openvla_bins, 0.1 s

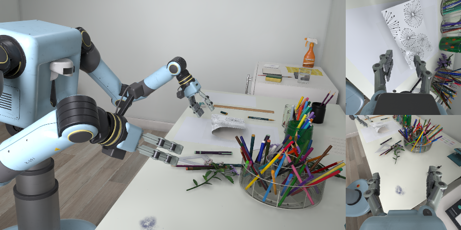R -35 72 788, 56 29 77, 74 23 -63, 104. L 143 -16 1503, 55 82 18, 69 -33 -64, 53. Camera 549, 5 -94 -33

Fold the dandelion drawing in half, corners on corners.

128 128 128 128 128 128 255 132 128 127 143 151 137 210
